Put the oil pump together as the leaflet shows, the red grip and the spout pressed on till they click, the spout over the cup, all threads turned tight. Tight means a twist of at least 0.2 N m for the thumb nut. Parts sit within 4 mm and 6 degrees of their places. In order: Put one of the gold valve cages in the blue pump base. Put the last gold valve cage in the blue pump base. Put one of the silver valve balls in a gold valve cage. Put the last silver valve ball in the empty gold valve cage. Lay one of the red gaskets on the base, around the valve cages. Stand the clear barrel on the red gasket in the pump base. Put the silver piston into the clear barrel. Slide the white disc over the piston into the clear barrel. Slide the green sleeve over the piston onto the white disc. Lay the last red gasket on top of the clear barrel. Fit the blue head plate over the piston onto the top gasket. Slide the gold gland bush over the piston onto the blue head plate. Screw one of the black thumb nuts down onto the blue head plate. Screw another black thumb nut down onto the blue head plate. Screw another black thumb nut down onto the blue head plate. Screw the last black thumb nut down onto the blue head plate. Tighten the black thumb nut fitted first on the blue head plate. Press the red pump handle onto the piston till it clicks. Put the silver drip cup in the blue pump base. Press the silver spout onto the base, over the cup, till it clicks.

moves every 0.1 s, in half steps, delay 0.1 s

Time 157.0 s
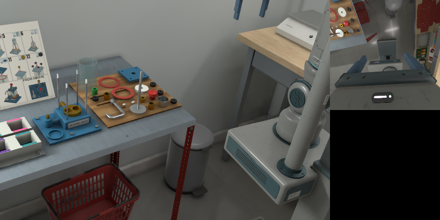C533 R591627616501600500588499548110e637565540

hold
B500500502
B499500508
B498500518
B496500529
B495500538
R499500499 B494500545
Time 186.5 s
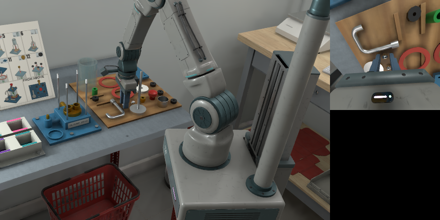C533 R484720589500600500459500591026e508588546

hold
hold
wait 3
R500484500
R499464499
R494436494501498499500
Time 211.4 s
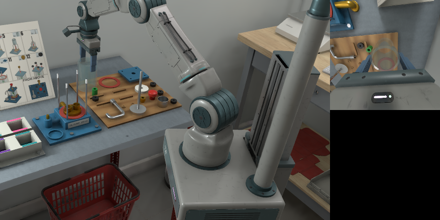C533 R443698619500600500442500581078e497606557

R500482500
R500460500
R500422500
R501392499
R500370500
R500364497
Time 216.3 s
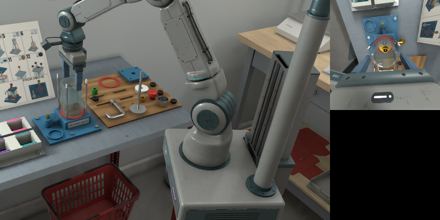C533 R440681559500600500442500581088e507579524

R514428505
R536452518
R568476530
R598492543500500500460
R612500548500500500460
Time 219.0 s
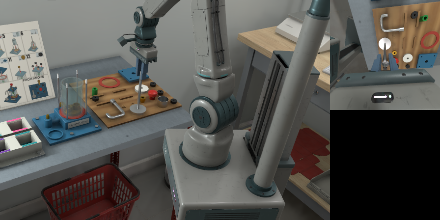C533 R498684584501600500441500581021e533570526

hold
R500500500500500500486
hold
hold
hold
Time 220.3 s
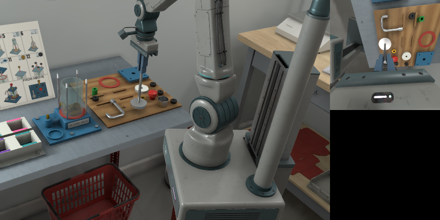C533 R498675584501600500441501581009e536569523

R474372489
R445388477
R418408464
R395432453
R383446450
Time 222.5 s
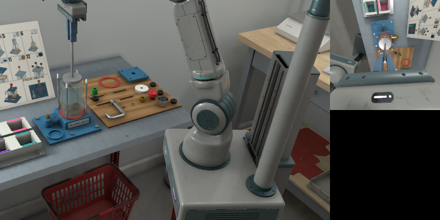C533 R440643559501600501442500581009e517573519

R500506500
R500514500
R500518500
R500514500
R501508499
hold
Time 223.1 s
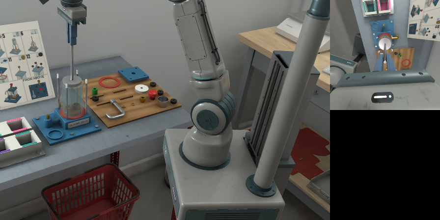C533 R439646559501600501442500581009e517573519

hold
hold
hold
R500516500
R500536500
R500560500
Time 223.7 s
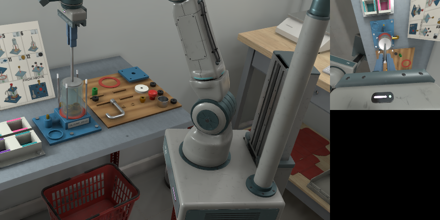C533 R440649559501600501442500581009e517573519

R500570500
R500576500
R500570500
R500554500
R503532500
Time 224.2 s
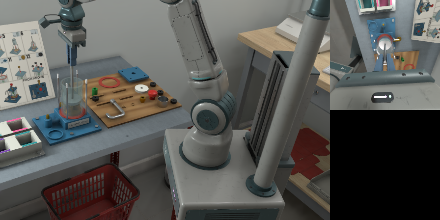C533 R439666559501600500441500581009e513576521

R503514500
R500504500
hold
hold
hold
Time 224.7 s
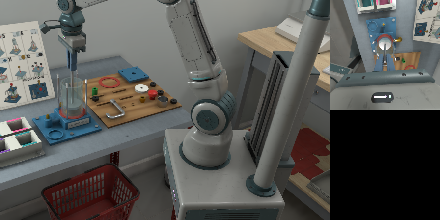C533 R439669559501600500441500581009e512576522

R500500500500500503510
R500500500
R503498500500500500500
hold
R500498500
R500486500
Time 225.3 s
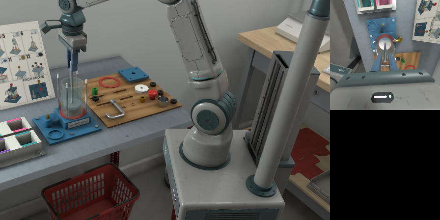C533 R440669559500600501441500581019e512576522

R500466500
R500442500
R501430501
R509444511
R521474524
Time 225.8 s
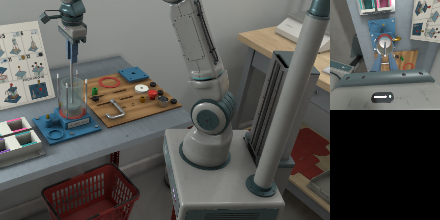C533 R440659559500600501441500581019e515575520

R540516545
R554546562500500500540
R567566574500500500540
R570570580500500500538
R574572581
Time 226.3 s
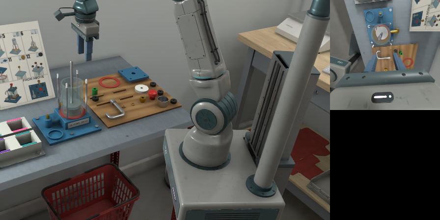C533 R448661568500600500441500581046e518574523

R574574581
R574574581
R573574583
R573572583
R573572583
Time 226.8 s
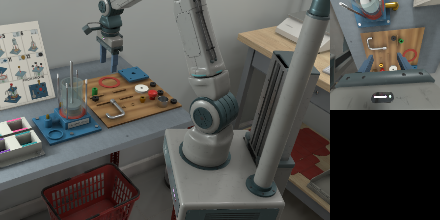C533 R469682591500600500441500581069e519577534

R573572583
R573574583
R573574583
R573572580
R564566569
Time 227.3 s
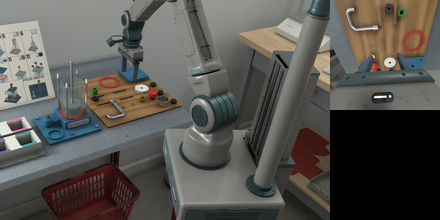C533 R487700611500600500441500581069e519585551

R552560559
R534546539
R520532522
R509514508
R501504501
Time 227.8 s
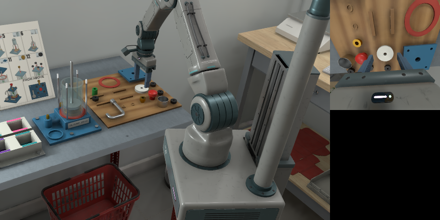C533 R499713624500600500441500581069e521594564

hold
hold
hold
R500508500
R501520501
R501530501
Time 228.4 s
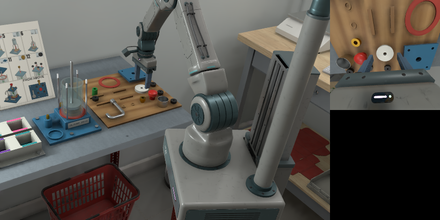C533 R499715624500600500441500581069e521595564

R501532501
R500526500
R500518500
hold
hold
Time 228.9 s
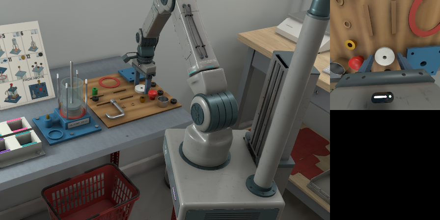C533 R499721625500600500441500581069e520598567

hold
R500500500500500500485
hold
hold
hold
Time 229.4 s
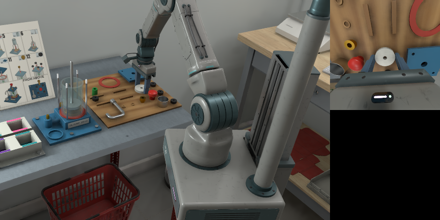C533 R499722624500600500441500581057e520599567

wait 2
R500482500
R499462499
R486438483
R468424464
R447416440
R434416424
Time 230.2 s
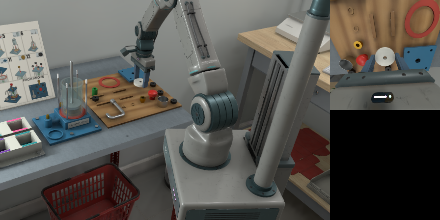C533 R497711621500600500441500581057e520592561

R425418416
R423420413
R423420413
R423418416
R424418417
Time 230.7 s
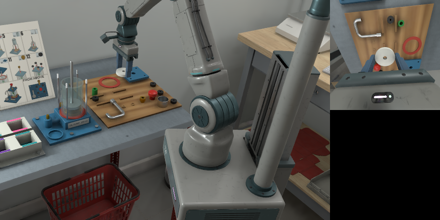C533 R479690601500600501441500581057e519580542

R424420417
R425420416
R424420415
R424418415
R424420415
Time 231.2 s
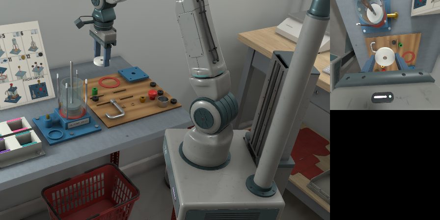C533 R459670581500600501441500581057e520574528

R427424420
R434436427
R447466443
R463496458
R480520478
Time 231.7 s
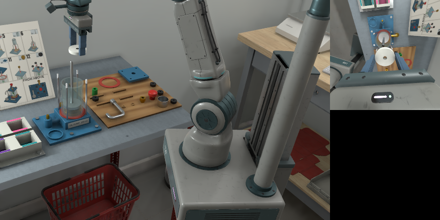C533 R442653562500600501441499581057e518573521

R491528492
R499522499
hold
hold
hold
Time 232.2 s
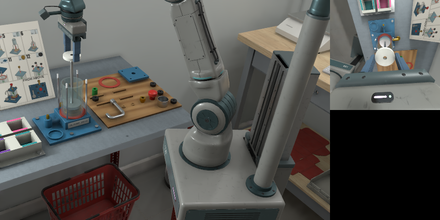C533 R440658559500600501441500581057e515574521

hold
R500508500
R499518499
R499524499
R499522499
R500524500
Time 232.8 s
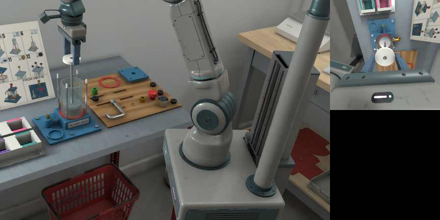C533 R439661559500600501441500581057e515575521

R500532500
R500550500
R500562500
R500568500
R500562500
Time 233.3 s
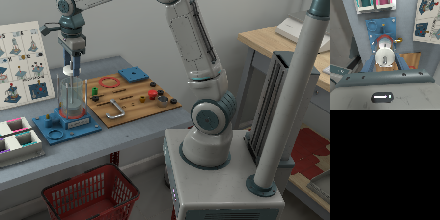C533 R439673559500600500441500581057e512577522

R500546500
R500530500
hold
hold
R500500500
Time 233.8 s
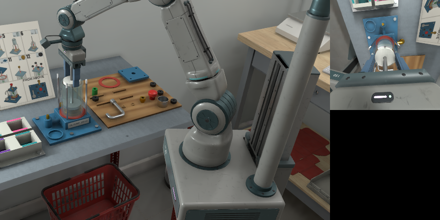C533 R439681558500600501441500581057e508579524

hold
hold
R500500500500500500510
R500500500500500500508
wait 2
R501490501
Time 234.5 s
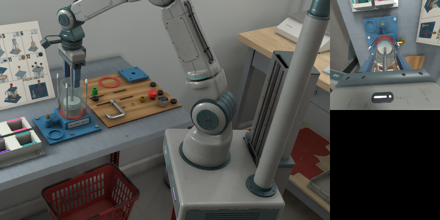C533 R439682559500600501441500581065e508579524

R501474501
R500450500
R500424500
R500406500
R500400500
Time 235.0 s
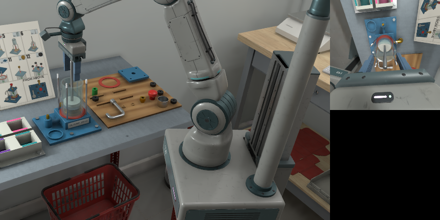C533 R439673559500600501441500581065e511577522

R501414501
R501436507
R506476520500498500500
R510518538500494500500
R516558558499492499500
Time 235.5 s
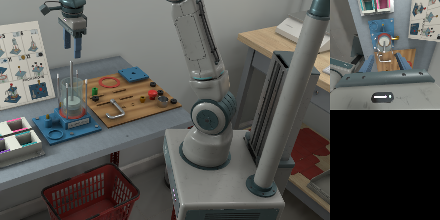C533 R440654560500600501441499581065e516574521

R521584573499490499500
R522596580500490500468
R524600582501490501500
R524600582501490501500
R524602582500488500500
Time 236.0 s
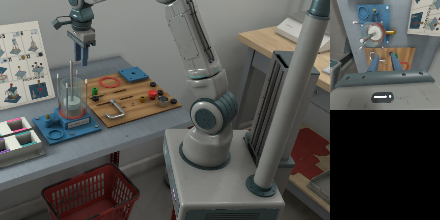C533 R444671575500600500435500576034e510580531

R524600582500488500500
R524600582500490500500
R522594575501490501500
R518586565503492500500
R513566549503494500500
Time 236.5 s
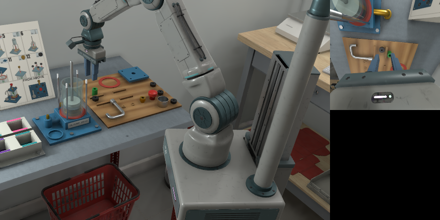C533 R451699598501600499428501569033e504592547

R509546531
R504524516
R503510506
hold
R500500500
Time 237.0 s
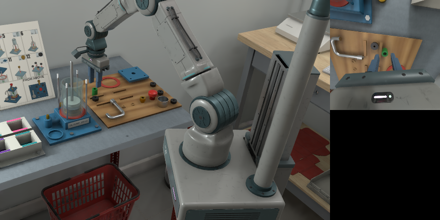C533 R453710605501600501426500567033e502598554

hold
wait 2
R501508499
R501518499
R501530499
R500532500
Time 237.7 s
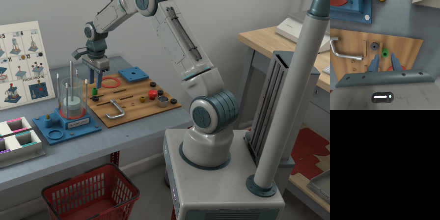C533 R453711605501600501426500567033e501599554

R500526500
R499518499
hold
hold
hold
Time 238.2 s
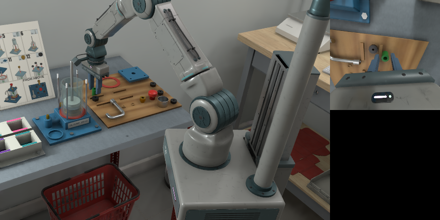C533 R453717605501600501426500567033e500602556

R501500501500500500485
hold
R500500500
hold
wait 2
R500484500
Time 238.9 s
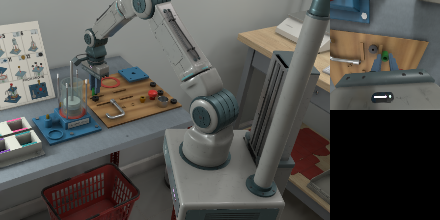C533 R453717605501600501426500567021e500602556

R500466497
R496436487
R494416472500504500500
R487400453500506500500
R484398437500508500500
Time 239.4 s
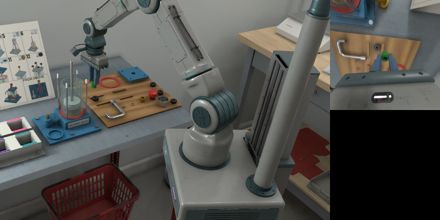C533 R452704602500600501427500568021e502596551

R478398428500508500500
R478396428500510500500
R481396428499510499500
R481398428499510499500
R479398430500510500500
